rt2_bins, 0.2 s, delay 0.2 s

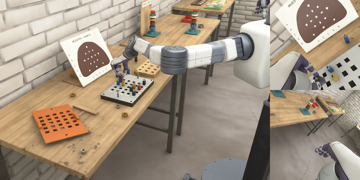R 397 -341 328, 0 0 -100, 88 -48 0, 96, tips 15 -12 123, 21 106 124, 4 106 125, -13 107 122, -28 104 102. L 427 596 102, 0 0 -100, -80 -60 0, 3, tips 15 -33 124, 16 -57 126, 7 -45 62, -10 -43 56, -22 -42 50. Base. Camera -732 1107 726, 77 -40 -49, -46 -89 0

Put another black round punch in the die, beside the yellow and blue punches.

0 128 128 128 128 128 128 0 128 128 128 128 128 128 128 128 128 128 128 128 128 128 128 128 128 127 128 128 128 254 128 128 128 128 128 128 128 128 128 128 128 128 128 128 128 128 128 128
